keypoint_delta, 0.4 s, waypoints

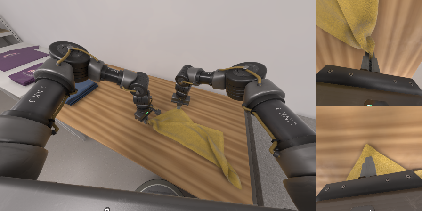R 147 572 497, 3 99 12, 96 1 -28, 0. L -78 559 369, 0 100 0, -59 0 -81, 3. Base. Head 5 48. Camera 738, 0 74 67, 100 0 0

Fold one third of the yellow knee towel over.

R504502511441501495548501463 L500500500502500504497500496 E501500
